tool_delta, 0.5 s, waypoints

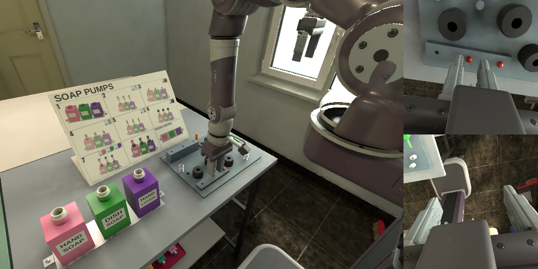R 381 157 783, 0 100 0, 73 0 68, 94. L 66 477 506, 0 100 0, 74 0 67, 24. Base. Camera 519, 3 55 83, 100 -5 0

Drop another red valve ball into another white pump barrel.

R500500500 L500498518 B500500500
